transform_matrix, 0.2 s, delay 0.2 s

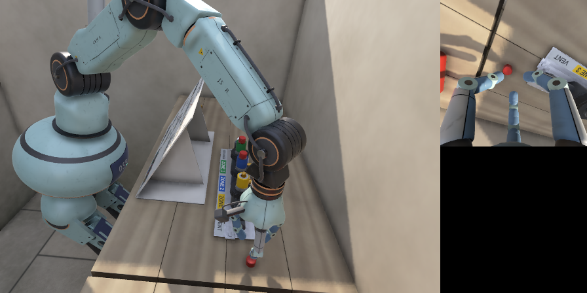R 467 -346 57, 0 1 -100, 5 100 1, 40, tips 0 -28 147, 24 14 146, -24 14 147. Base. Camera 370 -713 521, 1 85 -53, 100 4 8
matrix: -0.999 0.053 -0.001 0.467 0.053 0.999 0.007 -0.346 0.002 0.007 -1.000 0.057; gripper: 0.040; thumb: 0.000 -0.028 0.147; index: 0.024 0.014 0.146; middle: -0.024 0.014 0.147
base: 0.000 0.000 0.000

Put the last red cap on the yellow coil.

matrix: -0.999 0.054 0.003 0.468 0.054 0.999 0.001 -0.361 -0.003 0.001 -1.000 0.037; thumb: 0.000 -0.029 0.147
